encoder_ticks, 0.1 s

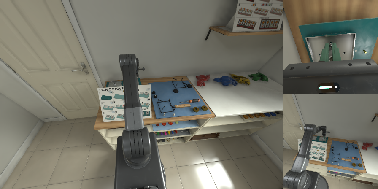R joints -2 72 38 0 71 -92, 781 -38 90, 0 0 -100, -100 -8 0, 7. Torso joints 536. Base. Head -6 46. Camera -87 -9 759, 69 -7 -72, -11 -99 0
2023,2862,2475,2046,2851,996,7,536,0,0,2048,1978,2571

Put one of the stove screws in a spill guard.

2022,2865,2479,2046,2844,997,0,536,0,0,2048,1977,2571
